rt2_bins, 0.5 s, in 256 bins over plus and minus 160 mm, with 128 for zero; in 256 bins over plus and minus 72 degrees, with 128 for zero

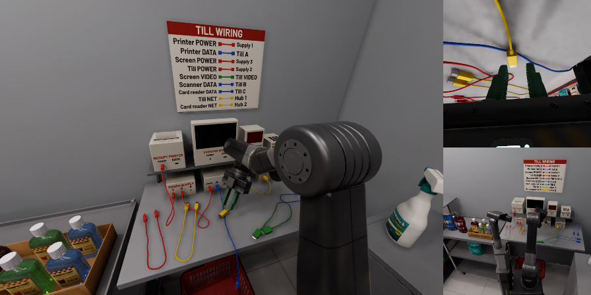R 126 458 973, -49 -13 -86, 26 -97 0, 26. Base. Head 60 24. Camera -123 82 1426, 46 79 -41, 86 -51 0

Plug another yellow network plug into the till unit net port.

0 113 130 104 128 128 127 195 128 128 128 128 128
